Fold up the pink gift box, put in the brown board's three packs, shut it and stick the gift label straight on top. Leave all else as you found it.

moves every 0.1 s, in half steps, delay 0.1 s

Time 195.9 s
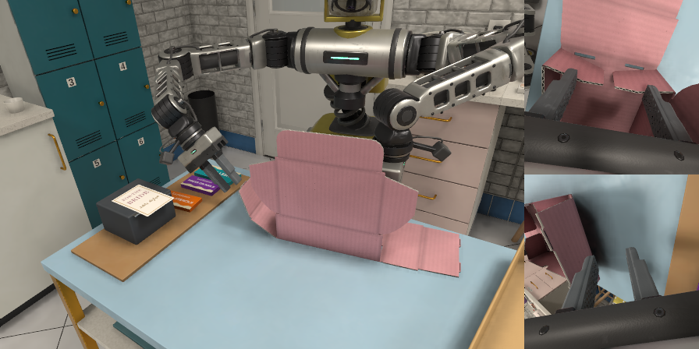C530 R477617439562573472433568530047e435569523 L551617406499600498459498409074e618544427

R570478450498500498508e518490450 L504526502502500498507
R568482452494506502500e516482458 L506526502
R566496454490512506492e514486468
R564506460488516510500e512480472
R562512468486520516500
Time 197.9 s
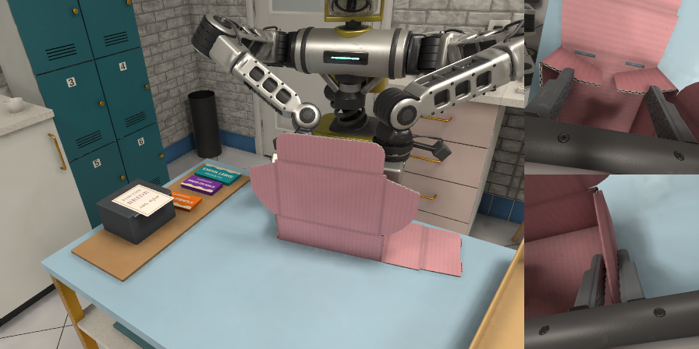C530 R504626422475580445409500540014e468542486 L551617406499600499459498409080e618544427

R496504500504500498495
R496502500502502500495
R498500500
R498500500502500498500
hold
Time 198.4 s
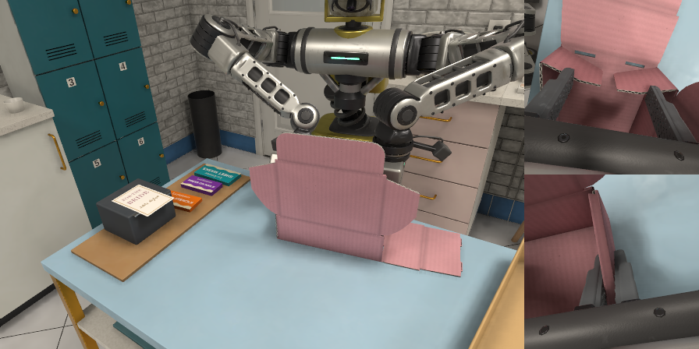C530 R503626423475580446409499541008e467542486 L551617406499600499459498409080e618544427

hold
hold
hold
R498510500
R498520500502500498506
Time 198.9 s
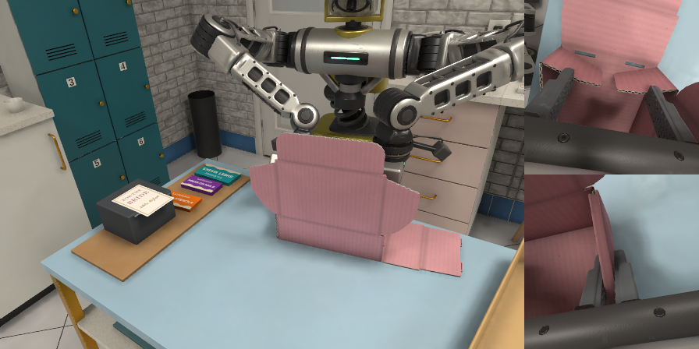C530 R503626423475580446409499541008e467542486 L551617406499600499459498409080e618544427

R496528500
R496538500
R496546500e506520490
R498548502e506522490
R498544502
